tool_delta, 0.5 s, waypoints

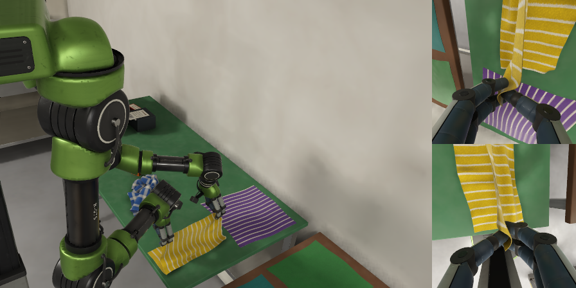R -92 964 945, 17 99 -2, 59 -12 -80, 0, tips 0 -2 145, 12 5 147, -12 3 145. L 91 964 1090, 37 92 -12, -57 33 76, 0, tips 0 3 143, 12 -2 146, -12 0 147. Base. Camera 1071, 4 52 85, 100 -9 0

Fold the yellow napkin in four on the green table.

R495473518488500498500t500528481i500475486m500479488 L504534511517502497501t500475484i500520488m500523486 B500500500
